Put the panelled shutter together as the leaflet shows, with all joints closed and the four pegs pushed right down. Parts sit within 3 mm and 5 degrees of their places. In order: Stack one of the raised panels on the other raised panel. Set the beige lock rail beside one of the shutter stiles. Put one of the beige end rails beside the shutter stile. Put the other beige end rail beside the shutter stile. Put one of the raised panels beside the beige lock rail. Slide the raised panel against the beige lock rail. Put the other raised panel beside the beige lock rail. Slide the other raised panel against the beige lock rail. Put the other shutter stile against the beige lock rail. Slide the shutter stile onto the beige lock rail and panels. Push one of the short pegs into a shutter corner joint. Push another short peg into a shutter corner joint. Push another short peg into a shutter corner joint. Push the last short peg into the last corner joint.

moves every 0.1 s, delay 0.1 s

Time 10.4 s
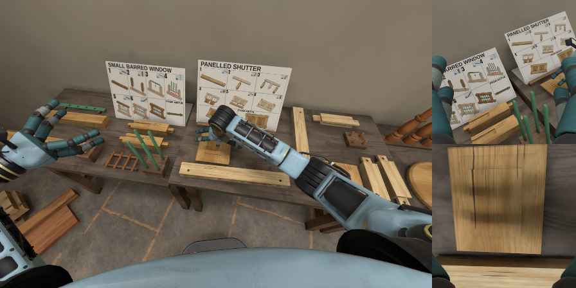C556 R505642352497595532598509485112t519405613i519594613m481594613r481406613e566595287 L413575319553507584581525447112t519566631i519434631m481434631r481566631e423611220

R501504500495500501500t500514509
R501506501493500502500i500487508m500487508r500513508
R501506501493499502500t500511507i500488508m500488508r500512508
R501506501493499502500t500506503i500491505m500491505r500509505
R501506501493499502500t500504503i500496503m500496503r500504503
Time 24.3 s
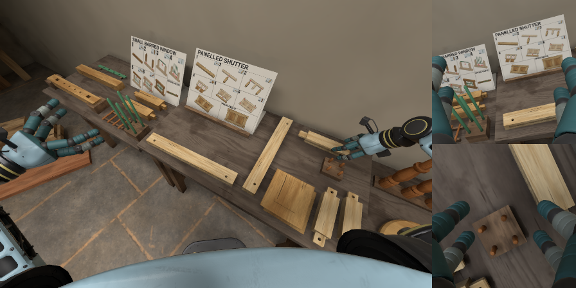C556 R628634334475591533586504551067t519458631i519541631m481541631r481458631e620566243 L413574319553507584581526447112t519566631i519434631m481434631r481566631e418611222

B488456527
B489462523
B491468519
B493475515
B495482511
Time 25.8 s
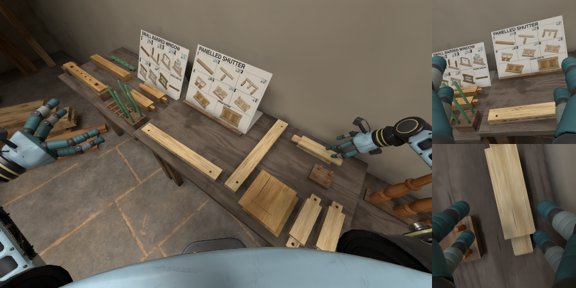C556 R625638340467588535578503563067t519458631i519541631m481542631r481458631e621571249 L413575319553507584581526447112t519566631i519434631m481434631r481566631e422611220

R487515522507486503500
R489512518506488502500
R492508512505492502500
R495504506503495501500
hold
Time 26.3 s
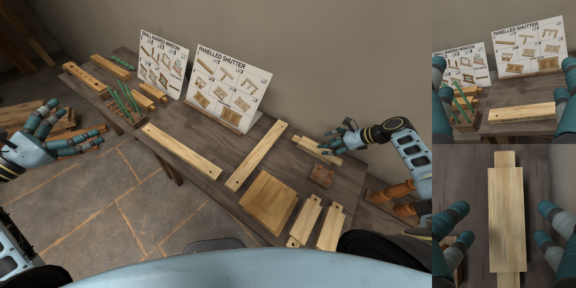C556 R621644348457583536565500576067t519458631i519541631m481542631r481458631e614580259 L413575319553507584581526447112t519566631i519434631m481434631r481566631e422611220

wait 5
R500499499
hold
hold
hold
R499503500499500499500
R499508501498500497500
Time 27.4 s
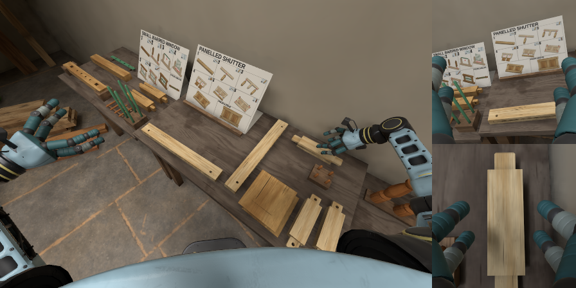C556 R621644349457582536564500577067t519458631i519541631m481542631r481458631e614580261 L413575319553507584581526447112t519566631i519434631m481434631r481566631e422611220

R498516502496500495500
R498523502495500493500
R498527502495500494500
R498527501
R499523500
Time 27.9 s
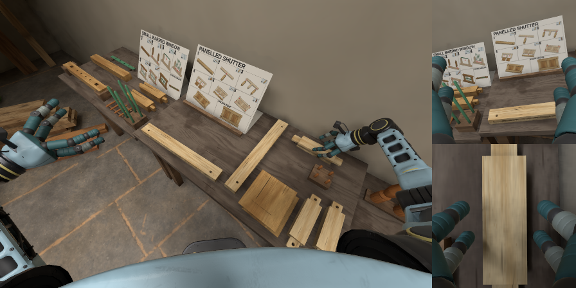C556 R621653350462587531564500577067t519458631i519541631m481542631r481458631e610582265 L413575319553507584581526447112t519566631i519434631m481434631r481566631e422611220

R500518499
R500511499500500499500
hold
R499501499
Rt500506500i500495500m500495500r500506500
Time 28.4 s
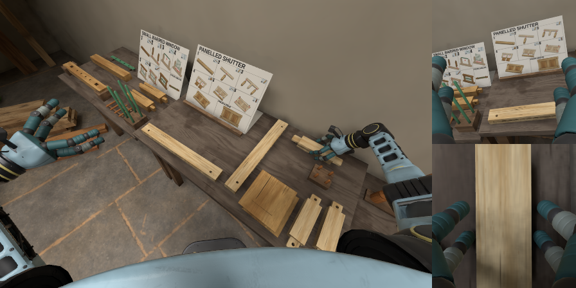C556 R621659350463588530564500577067t519458631i519541631m481541631r481458631e607584270 L413575319553507584581526447112t519566631i519434631m481434631r481566631e422611220

Rt500512500i500489500m500489500r500512500
Rt500512500i500489500m500489500r500512500
Rt500501500i500498500m500497500r500502500
Rt500506499i500489498m500489498r500510498
Rt500517496i500472492m500473493r500526493
Rt500527491i500459484m500460485r500540484
hold
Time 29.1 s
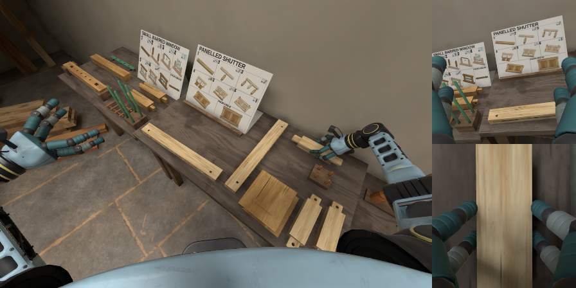C556 R621659350463588530564500577050t519467631i519533631m481533631r481467631e607584269 L413575319553507584581526447112t519566631i519434631m481434631r481566631e422611220

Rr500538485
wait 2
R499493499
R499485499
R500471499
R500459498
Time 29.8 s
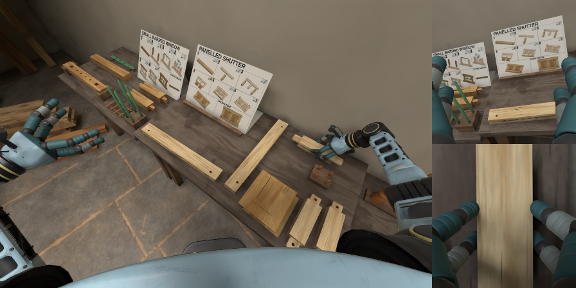C556 R620657350464588530564500577048t519469630i519533631m481533631r481469631e608584268 L413575319553507584581526447112t519566631i519434631m481434631r481566631e422611220

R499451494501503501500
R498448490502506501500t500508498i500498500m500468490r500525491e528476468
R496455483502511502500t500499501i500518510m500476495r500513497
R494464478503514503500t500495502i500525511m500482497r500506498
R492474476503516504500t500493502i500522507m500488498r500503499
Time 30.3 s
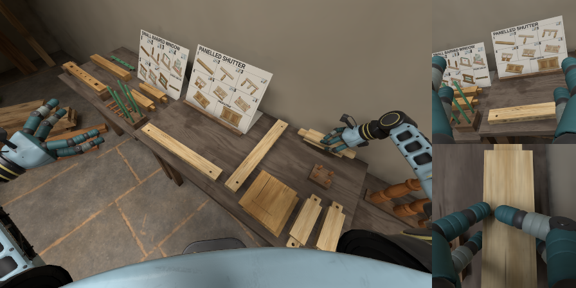C556 R621639347466587534569499572008t519479628i519503622m481536631r481474630e617576256 L413575319553507584581526447112t519566631i519434631m481434631r481566631e422611220

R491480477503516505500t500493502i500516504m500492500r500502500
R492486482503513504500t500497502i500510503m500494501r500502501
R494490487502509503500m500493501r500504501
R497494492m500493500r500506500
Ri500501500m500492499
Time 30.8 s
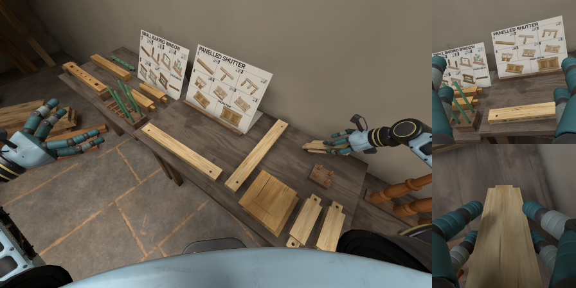C556 R618632340470584545583500556039t519472631i519527631m481532632r481467632e623567241 L413575319553507584581526447112t519566631i519434631m481434631r481566631e422611220

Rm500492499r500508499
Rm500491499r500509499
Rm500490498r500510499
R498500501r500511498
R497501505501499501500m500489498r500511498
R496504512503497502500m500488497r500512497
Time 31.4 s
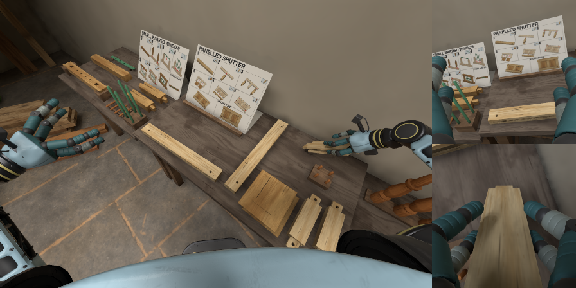C556 R618631339470584545584500555039t519472631i519528631m481532632r481468632e623567240 L413574319553507584581526447112t519566631i519434631m481434631r481566631e422611220

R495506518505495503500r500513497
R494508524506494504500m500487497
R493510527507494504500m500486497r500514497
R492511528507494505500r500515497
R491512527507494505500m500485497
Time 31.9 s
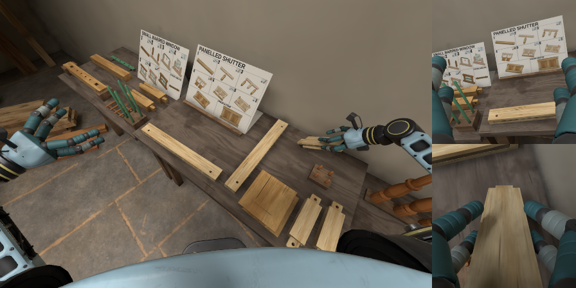C556 R616634347463579548580501560039t519472631i519528631m481532632r481468632e621572248 L413575319553507584581526447112t519566631i519434631m481434631r481566631e422611220

R493514520506495504500m500484496r500516496
R496517509r500517496
R501519500503499501500m500483496
R504519494r500518496
R506519492501500500500m500482496
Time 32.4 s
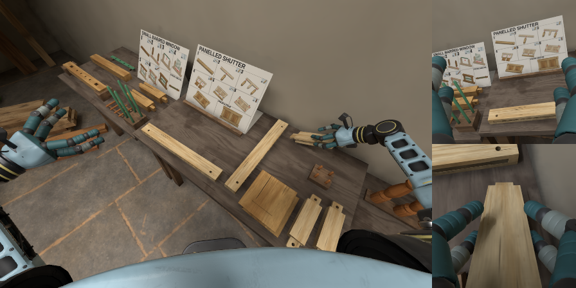C556 R614641354456574551576500565039t519472631i519528631m481531631r481469631e615581256 L413575319553507584581526447112t519566631i519434631m481434631r481566631e422611220

R505519492r500519495
R505519493m500481495
R504519493m500480495r500520495
R504518494r500520495
R503517495m500479495r500521495
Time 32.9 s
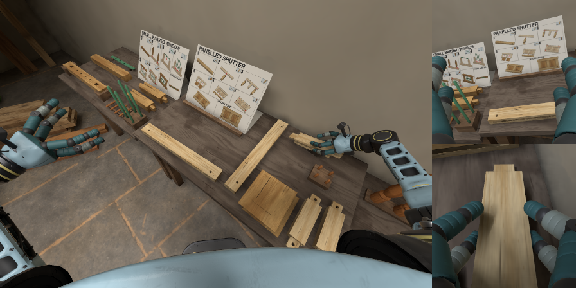C556 R616650352455573552576500565039t519472631i519528631m481531631r481469631e612585257 L413575319553507584581526447112t519566631i519434631m481434631r481566631e422611220

R502515496
R501512497m500478494r500522495
R500508498m500477494
Rr500523494
Rm500476494
